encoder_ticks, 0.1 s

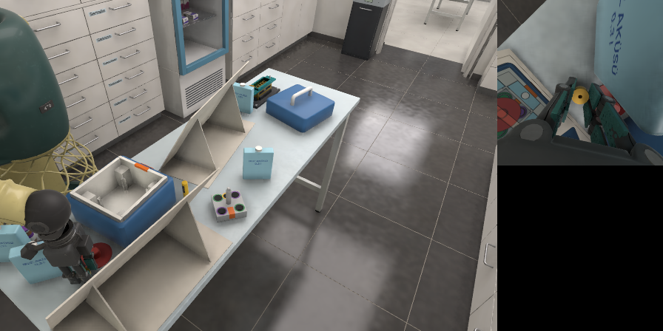R joints 143 51 19 102 -61 -62 1, 710 -477 850, 0 2 -100, -37 93 1, 24. Torso joints 498. Base. Camera 1198 -757 1589, -20 72 -67, 95 31 4
3674,2634,2259,3203,1349,1345,2062,24,498,0,0,2048

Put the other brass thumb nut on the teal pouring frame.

3686,2631,2259,3202,1357,1334,2059,0,498,0,0,2048
